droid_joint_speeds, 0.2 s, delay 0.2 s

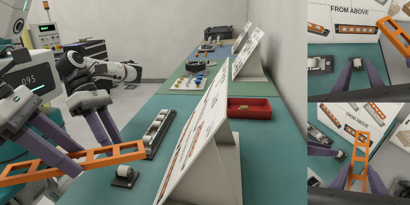R joints 73 61 -41 133 -95 95 38, 428 -199 157, 49 26 -83, 47 -88 0, 49. L joints 80 12 -70 118 -125 99 98, 435 -61 90, 51 -27 -82, -3 -96 29, 40. Torso joints 272. Base. Camera 695 -479 402, -30 88 -37, 95 28 -10

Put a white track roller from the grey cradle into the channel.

[0.00, 0.00, 0.00, 0.00, 0.00, 0.00, 0.00, 0.69, -0.08, 0.05, -0.06, -0.03, -0.10, -0.11, -0.05, 0.69, 0.000, 0.000, 0.000, 0.00]
